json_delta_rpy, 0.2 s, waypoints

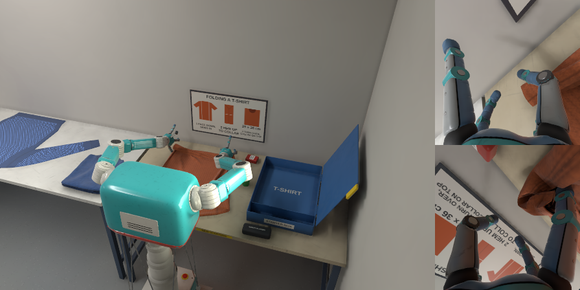R 741 -178 95, 97 0 -26, 0 100 -1, 43, tips 0 -29 123, 90 0 113, 0 27 123, -93 0 111. L 751 229 96, 90 -1 -44, -1 -100 0, 43, tips 0 30 123, 91 0 113, 0 -26 123, -91 0 113. Base. Camera -1059 -691 1456, 77 26 -58, 31 -95 -1

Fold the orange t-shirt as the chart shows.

{"right": {"position": {"x": -1.1, "y": -0.2, "z": -2.2}, "rotation": {"roll": 0.0, "pitch": 0.2, "yaw": 0.0}, "grip": 0.40, "thumb": {"thumb_x": 0.0, "thumb_y": -3.0, "thumb_z": 0.0}, "index": {"index_x": 9.5, "index_y": 0.0, "index_z": -8.7}, "middle": {"middle_x": 0.0, "middle_y": 4.2, "middle_z": 0.0}, "ring": {"ring_x": -3.0, "ring_y": 0.0, "ring_z": -2.9}}, "left": {"position": {"x": 0.1, "y": -0.2, "z": -0.2}, "rotation": {"roll": 0.0, "pitch": 0.6, "yaw": 0.0}, "grip": 0.41, "thumb": {"thumb_x": 0.0, "thumb_y": 1.6, "thumb_z": -0.1}, "index": {"index_x": 6.0, "index_y": 0.0, "index_z": -5.4}, "middle": {"middle_x": 0.0, "middle_y": -6.6, "middle_z": -0.6}, "ring": {"ring_x": -4.9, "ring_y": 0.0, "ring_z": -3.4}}, "base": {"forward": -0.8, "left": 0.0, "turn_left": 0.0}}
